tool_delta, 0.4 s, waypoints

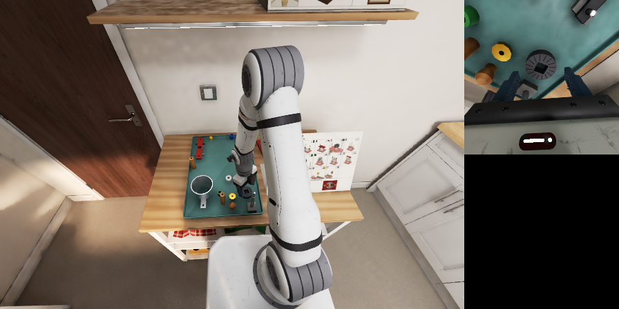R 69 726 406, 13 98 -11, 67 0 74, 76. Base. Head -2 50. Camera 1638, 0 76 65, 100 0 0

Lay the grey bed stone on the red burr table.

R504499528 B500500500
